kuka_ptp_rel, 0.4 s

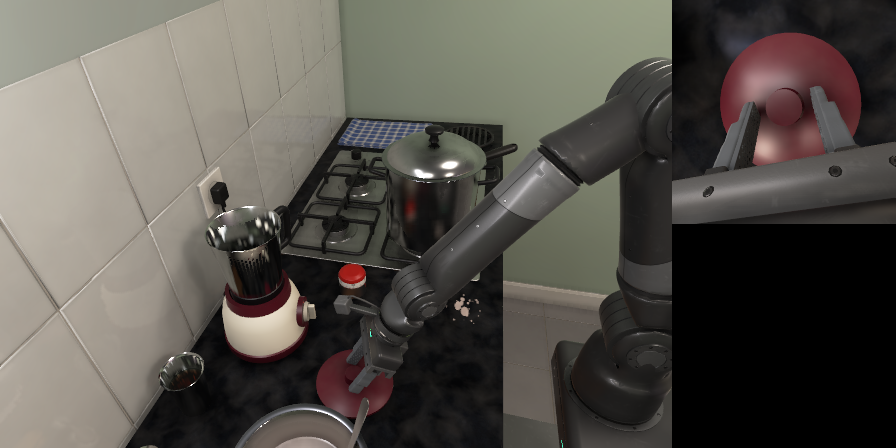R joints 1 9 22 129 -15 13 14, 530 169 31, 47 17 -87, 33 -94 0, 50. Camera 374 632 729, 27 -76 -59, -95 -29 -7

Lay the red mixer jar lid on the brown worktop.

PTP_REL {A1 3.98, A2 -3.76, A3 3.68, A4 -1.28, A5 6.95, A6 4.65, A7 -6.59}
GRIP(73.4)
